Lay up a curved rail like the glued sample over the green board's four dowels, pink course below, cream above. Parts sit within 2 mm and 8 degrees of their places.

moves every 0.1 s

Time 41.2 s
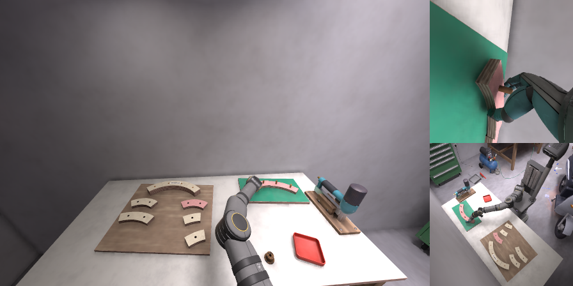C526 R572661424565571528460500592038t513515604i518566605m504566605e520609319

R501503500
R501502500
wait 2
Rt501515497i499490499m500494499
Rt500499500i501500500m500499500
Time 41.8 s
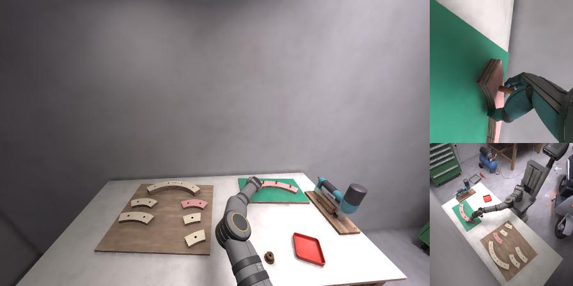C526 R572661424564571528460500592038t513515604i517566605m504566605e521609319

Ri500501500m500501500
Rt500499500i501502500m500502500
Rt500499500i500502500m500502500
Rt500498500i500503500m500503500
Rt500490500i500510500m500508500
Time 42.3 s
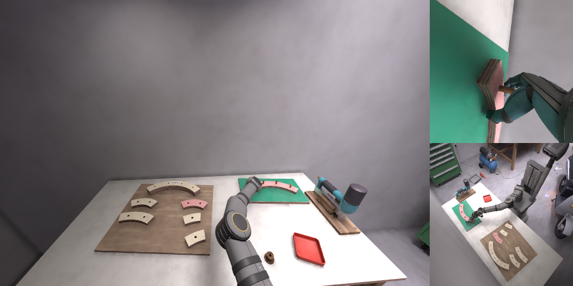C526 R572661424565571528460500592045t513511605i517568605m503570605e521609319

Ri501512500
Rt500494500i501511500m500504500
Ri501507499
hold
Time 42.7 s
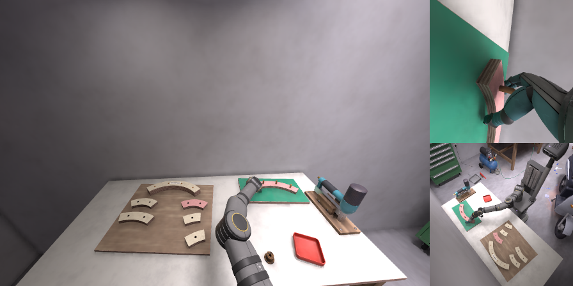C526 R572661424565571528460500592062t513503605i518581605m503575605e521609319

hold
Ri501500500
Ri500498500
R500493500i500497501
R500482499i500496501
R499468499499500501500i500496501
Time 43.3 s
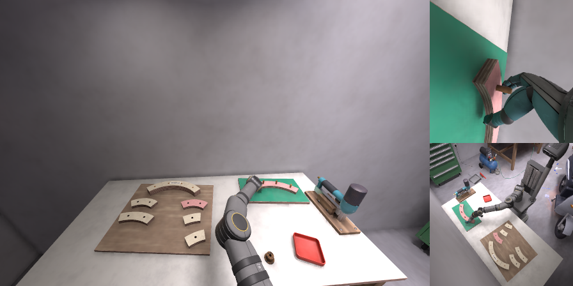C526 R572659424565571528460500592061t513503605i518579605m503575605e520608319

R496457498499501503500i500496500
R484457495498502506500i500497500
R467466489496504510500
R452479485495504514500
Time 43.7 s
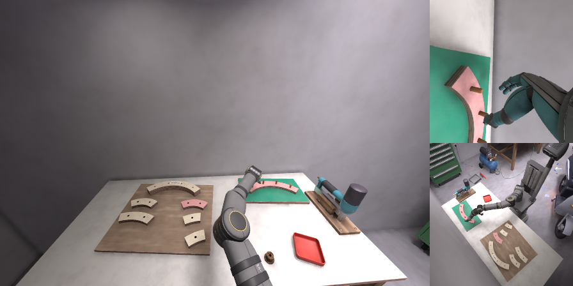C526 R566645422560576525462500592059t513503605i518575605m503575605e518603316

R445488483495505515500
R442494482495504516500
R442498481495504516500
R442499481495504516500
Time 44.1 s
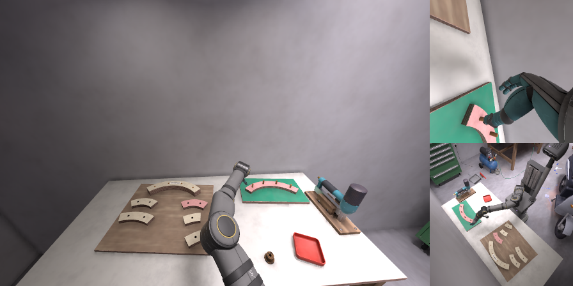C526 R544642415545588517467499594059t513503605i518575605m503575605e509599309

R442499481495505516500
R442499481495505516500
R442499481496504516500
R443499481496504516500
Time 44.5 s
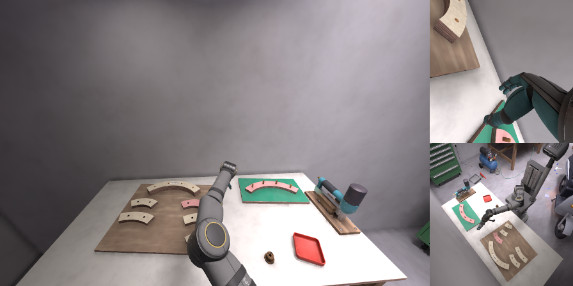C526 R522642408527596510473498596059t513503605i518575605m503575605e502596302

R443499482496504516500
R443499482497504516500
R442499481497504517500e485499481
R442499481497505517500
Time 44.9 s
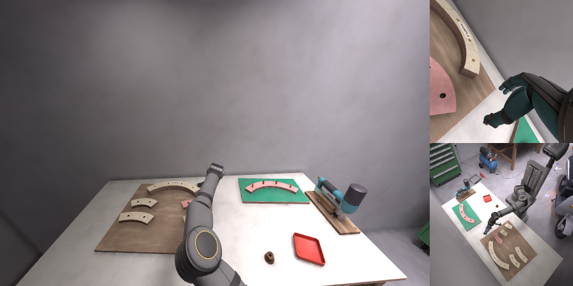C526 R500642400507600505479497598059t513503605i518575605m503575605e497595295

R443500481497505516500
R443500481498504516500
R443500481499504516500
R443500481499504517500
